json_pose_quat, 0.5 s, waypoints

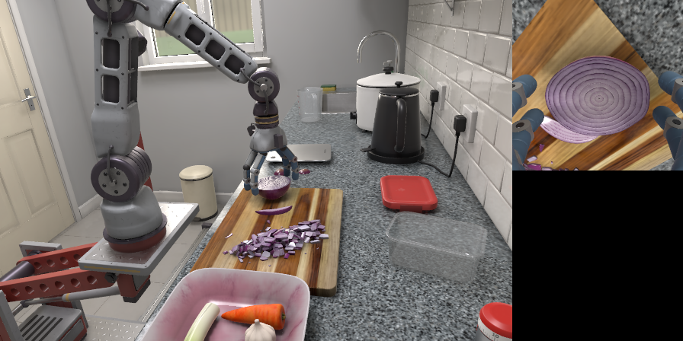R 688 81 65, 0 0 -100, 67 74 0, 111, tips 18 -63 147, 18 64 147, -18 64 147, -18 -64 147. Camera 893 -786 458, -25 89 -38, 97 24 -9
{"arm": {"position": [0.688, 0.081, 0.065], "rotation": [0.003, 0.362, 0.932, 0.000], "gripper": 0.111, "thumb": [0.018, -0.063, 0.147], "index": [0.018, 0.064, 0.147], "middle": [-0.018, 0.064, 0.147], "ring": [-0.018, -0.064, 0.147]}}

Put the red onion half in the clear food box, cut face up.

{"arm": {"position": [0.690, 0.080, 0.055], "rotation": [0.004, 0.361, 0.932, 0.001], "gripper": 0.100, "thumb": [0.018, -0.056, 0.147], "index": [0.018, 0.058, 0.147], "middle": [-0.018, 0.058, 0.147], "ring": [-0.018, -0.058, 0.147]}}
